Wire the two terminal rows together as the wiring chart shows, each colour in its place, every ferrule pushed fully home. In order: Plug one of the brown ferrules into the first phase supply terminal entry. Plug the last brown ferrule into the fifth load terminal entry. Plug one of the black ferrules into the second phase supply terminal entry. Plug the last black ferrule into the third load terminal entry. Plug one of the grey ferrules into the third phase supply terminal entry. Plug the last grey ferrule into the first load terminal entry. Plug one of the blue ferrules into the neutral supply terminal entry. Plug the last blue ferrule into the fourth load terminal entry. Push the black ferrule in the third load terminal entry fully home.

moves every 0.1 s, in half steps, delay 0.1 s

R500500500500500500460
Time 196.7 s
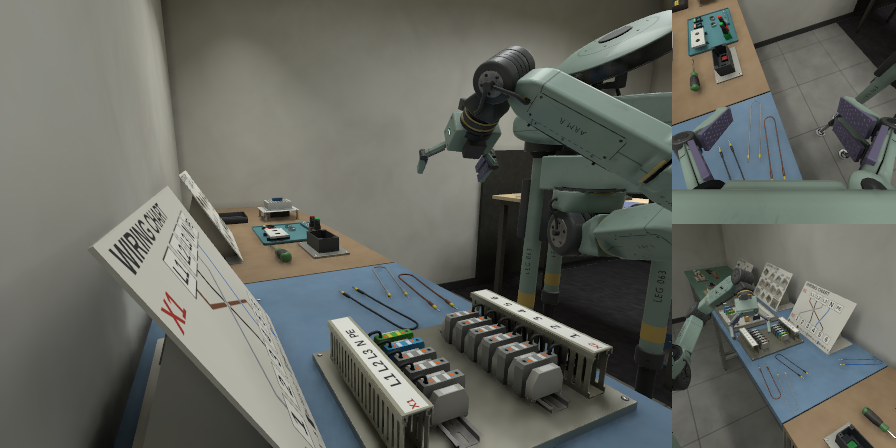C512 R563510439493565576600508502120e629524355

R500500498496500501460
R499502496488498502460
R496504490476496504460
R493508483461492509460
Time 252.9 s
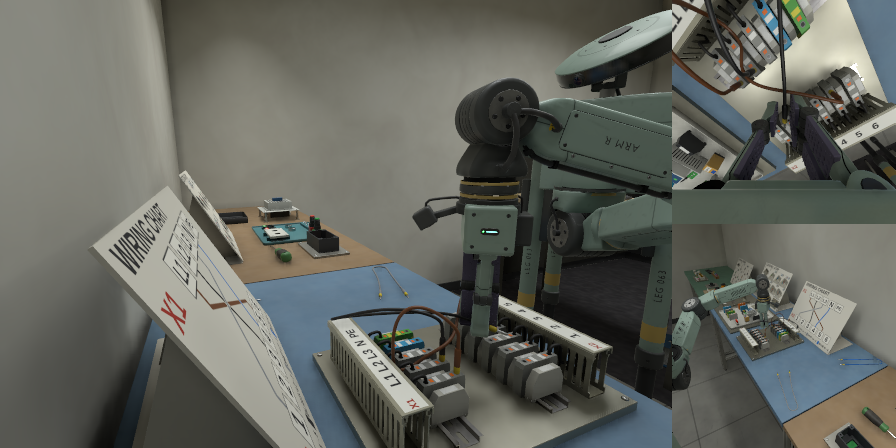C512 R545551350500600500531500595007e631516357

hold
hold
hold
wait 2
R500492500
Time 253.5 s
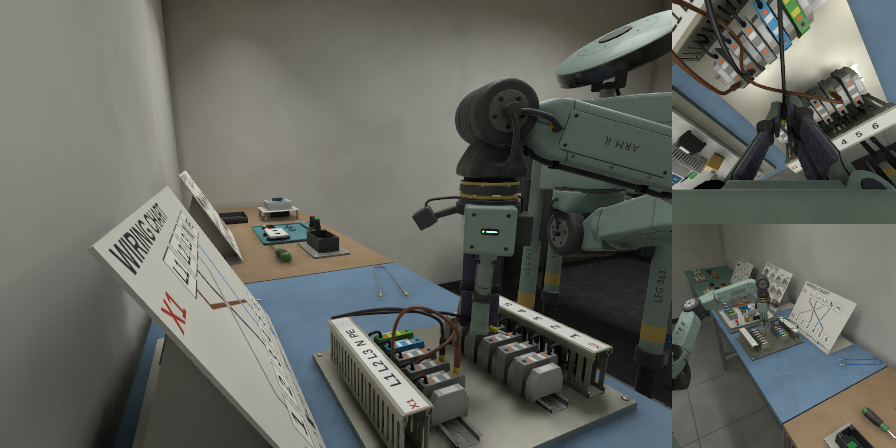C512 R545551350500600500531500595006e631516357

R500482500
R502472502499496504500
R505468503496492511500
R509468505495486517500
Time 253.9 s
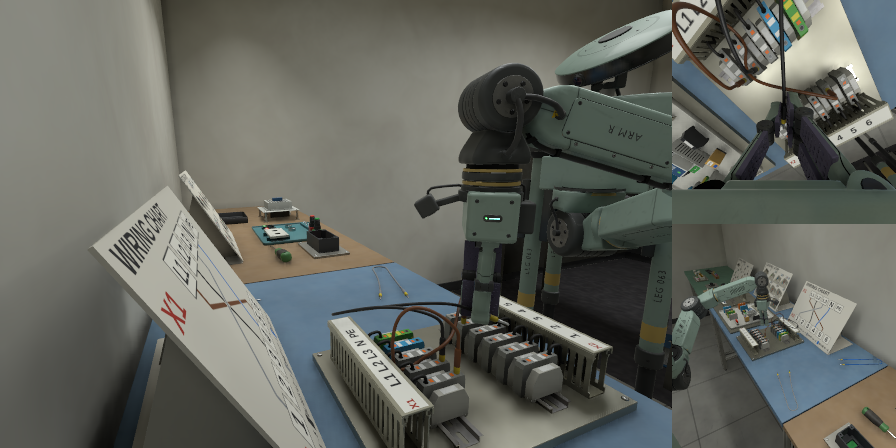C512 R545546350496600499528502596006e633514358

R511470506494480525500
R515480508493474532500
R518490509494472536500
R518496509497472539500
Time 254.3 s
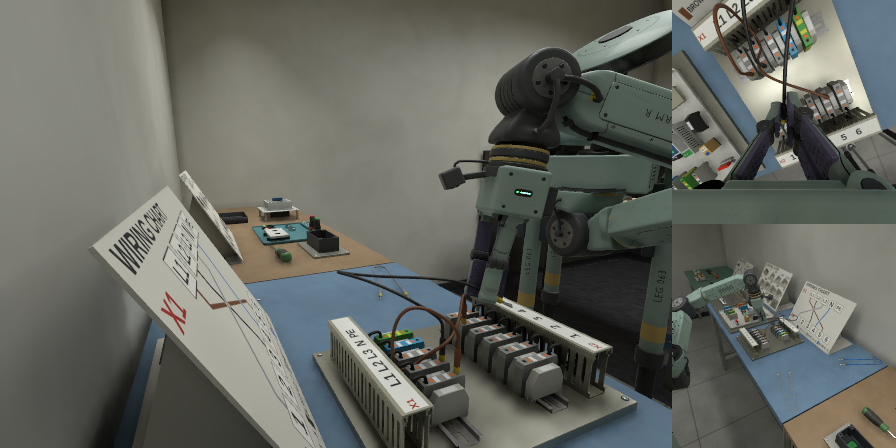C512 R549541352475596490508512599006e648515357

R520498511499472541500
R522500512499472541500
R522504512501474540500
R524510512503476540500
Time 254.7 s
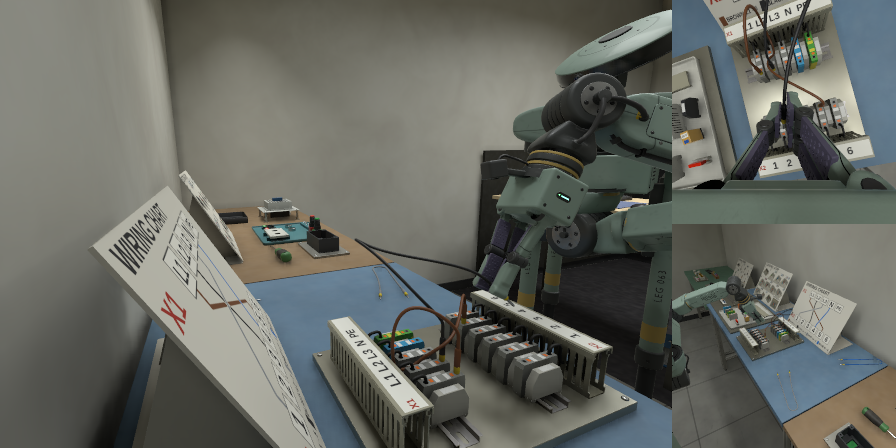C512 R553541354449584481483512598006e668523358

R522516512504478538500
R516520509506482534500e559566510
R505520505505486528500e536562506
R489522498503490520500e514542502
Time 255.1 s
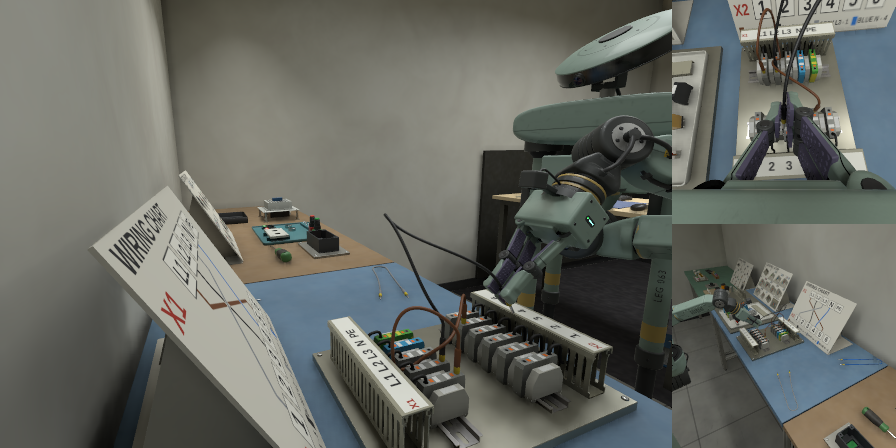C512 R556545356433570475467503595006e681536360

R477522494502494512500e497530494
R474520490501498506500e486518492
R474518490499498504500
R481512493
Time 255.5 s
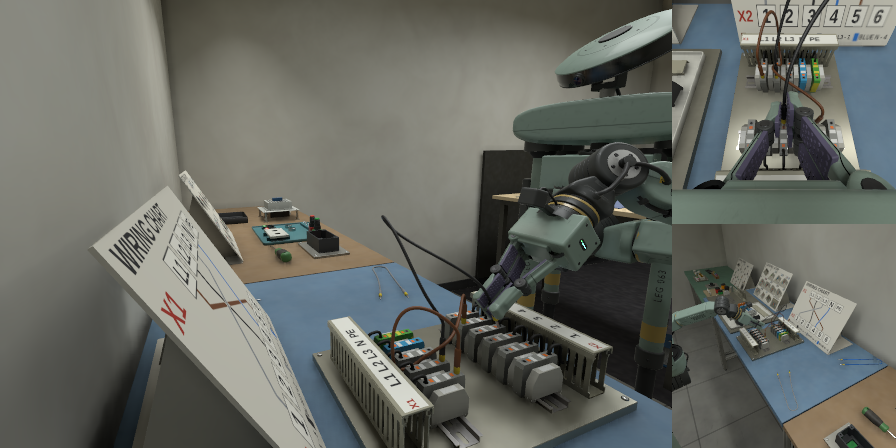C512 R551549354429565473465500594006e679540359

R487506496
R493502497
hold
hold
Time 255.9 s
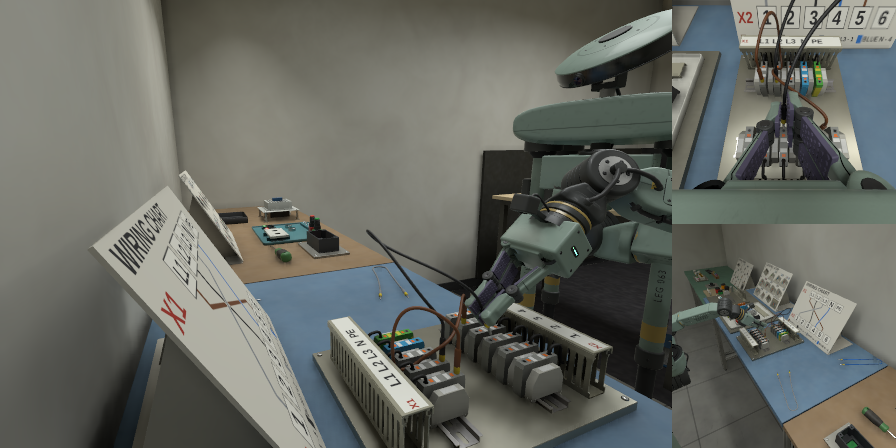C512 R549550354429565473464500593006e677541358

hold
hold
hold
hold
R500506500
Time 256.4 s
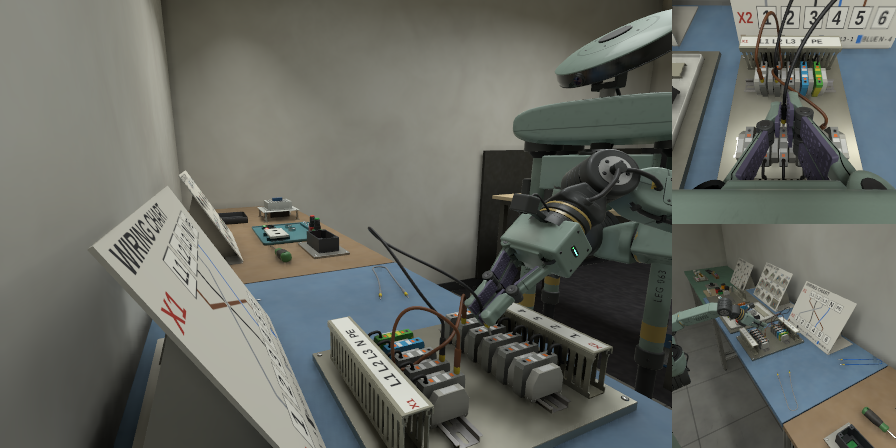C512 R549550354429565473464500593006e677541358

R500512500
R500516500
R500514500
R500510500
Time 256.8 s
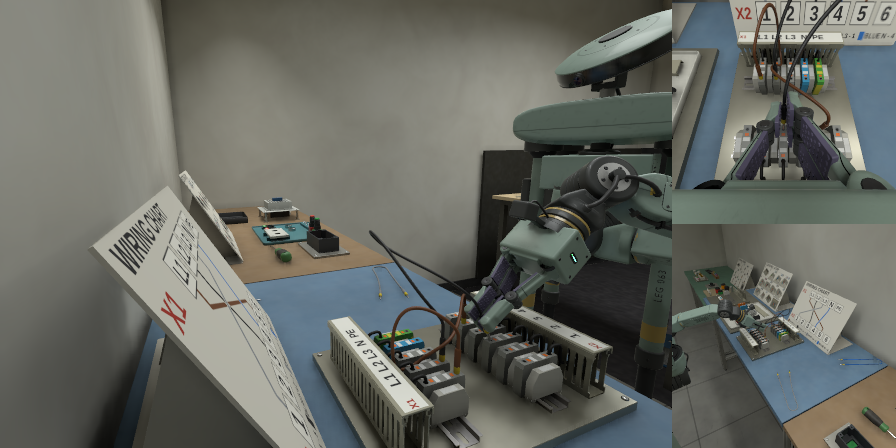C512 R549552354429565473464500593006e678542359

hold
R504508499
R509506503
R511506504
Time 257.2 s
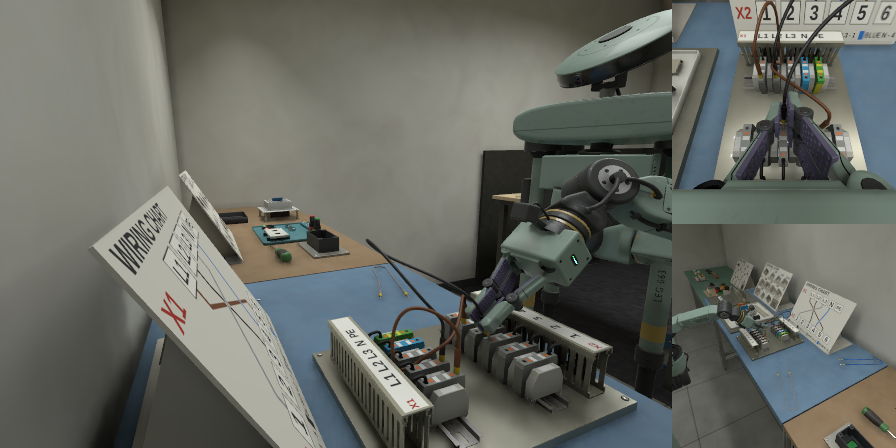C512 R550553354428564472464500593006e679543359

R515506506
R517506507
R517506505
R513504504
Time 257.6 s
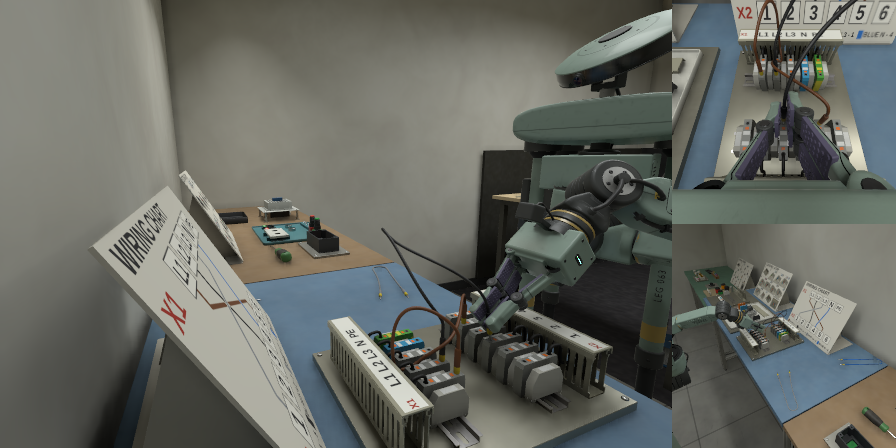C512 R552553355428564472464500593006e681544360

R507504503
hold
hold
hold
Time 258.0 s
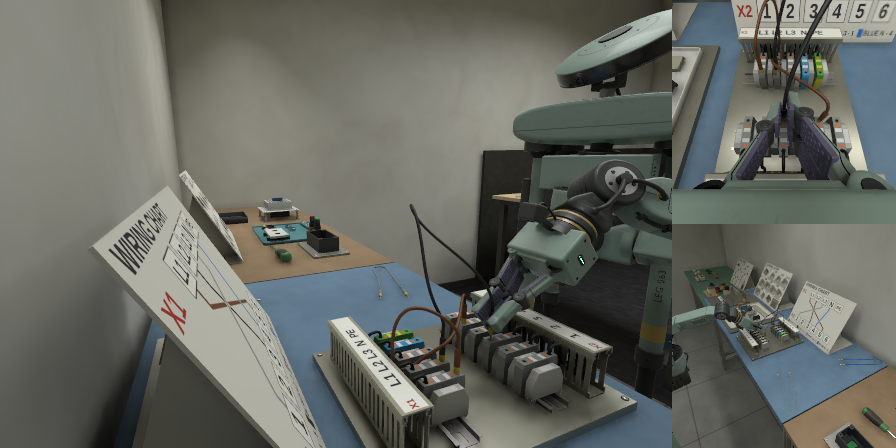C512 R552553355428564472464500593006e681544360

R506504501
R507506503
R507510503
R507514503
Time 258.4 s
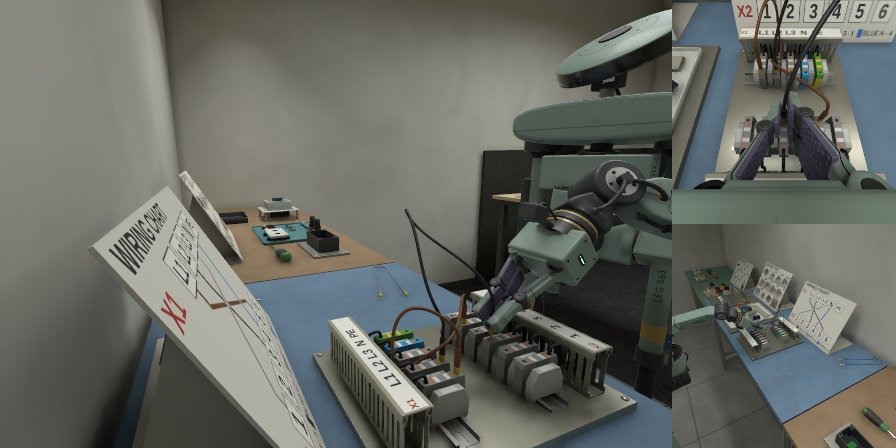C512 R553553355428564472464500593006e681544360

R504516501
R504518501
R504522501
R504526501
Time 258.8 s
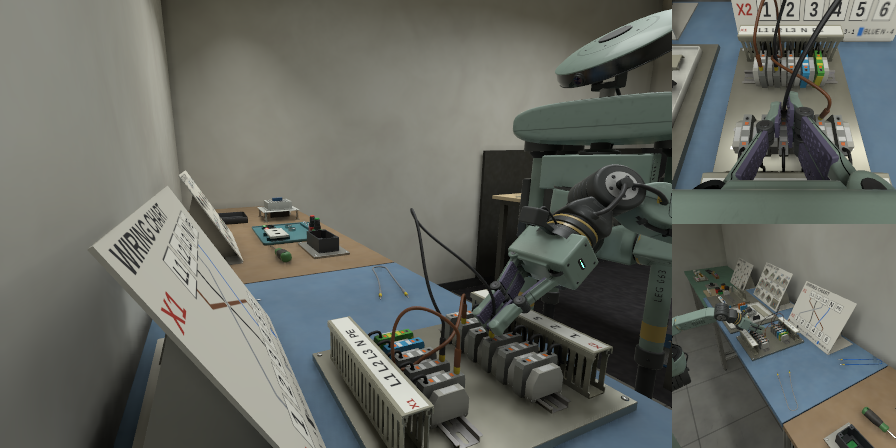C512 R553555355427563472464500593006e682545360

R504528501
R504530501
R504532501
hold
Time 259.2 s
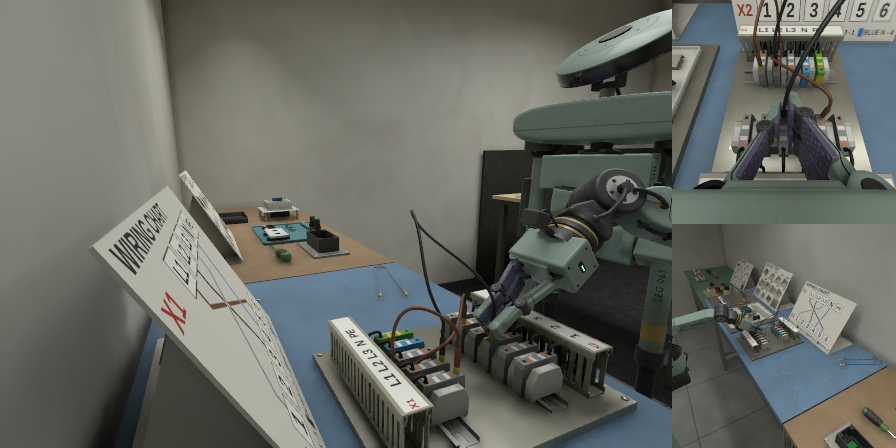C512 R553555355427562472464500593006e683547361

R502534502
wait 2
R502522502
R502510500
R502502502
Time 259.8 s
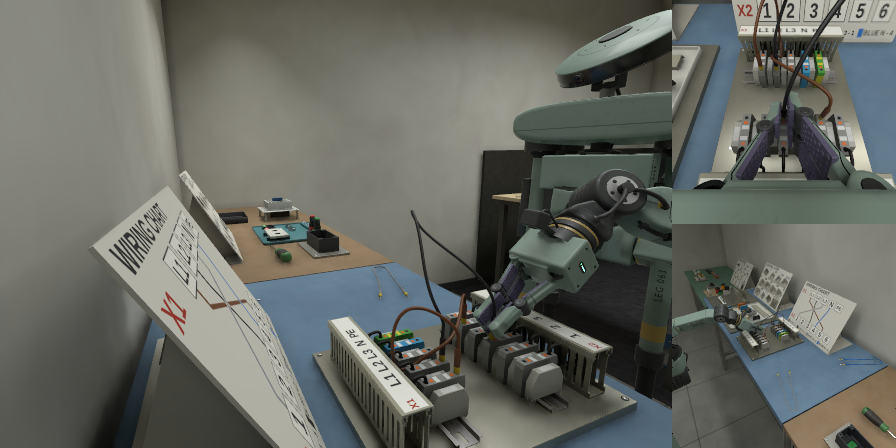C512 R553555355427563472464500593006e682546360

R502496502
hold
hold
R500498500500500500500
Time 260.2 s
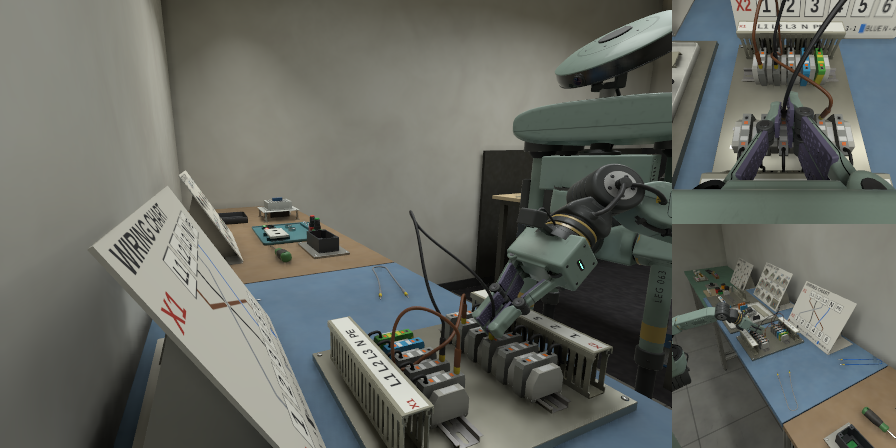C512 R553555355429565473464500593006e681544360

hold
hold
hold
R500500500500500500500
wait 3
R500500500500500500514
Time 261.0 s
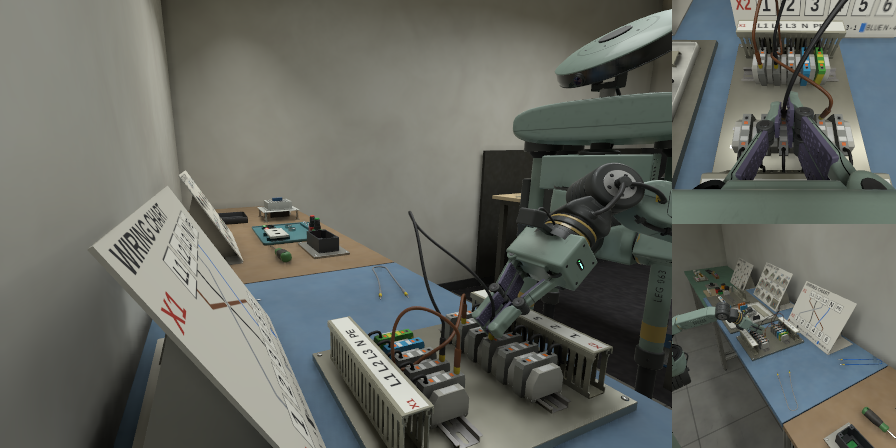C512 R553555355429565473464500593006e681544360

R500500500500500500510
hold
hold
hold
